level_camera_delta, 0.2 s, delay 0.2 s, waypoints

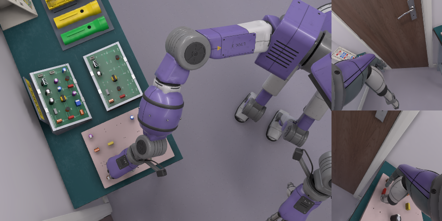R -118 1232 58, -4 100 -2, -91 -4 -42, 15, tips 15 26 124, 15 68 125, 6 44 74, -10 40 66. L 326 1027 -41, 1 100 0, 53 0 85, 96, tips 15 12 123, 21 -106 124, 4 -106 125, -13 -107 122. Base. Camera 2048, 2 98 21, 100 -2 0

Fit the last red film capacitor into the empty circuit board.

R499505501500500500501t500502500i500498500m500500500r500500500 L500500500500500501500 B500500500
